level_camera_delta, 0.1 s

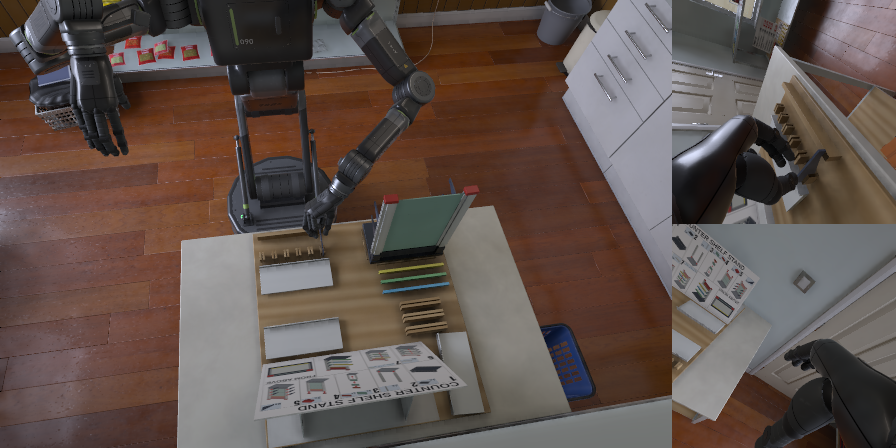R -389 664 573, 0 100 0, 15 0 -99, 96, tips 15 -12 123, 21 106 124, 4 106 125, -13 107 122, -28 104 102. L 2 1086 569, 8 85 -52, 99 -1 15, 13, tips 15 -33 124, 23 -61 125, 7 -61 126, -10 -41 66, -22 -39 60. Base. Camera 1981, 4 88 48, 100 -4 0

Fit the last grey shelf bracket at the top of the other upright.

R500500500500500500500 L501499500500500500499t499500500i500500500m500500500r500500500l500500500 B500500500
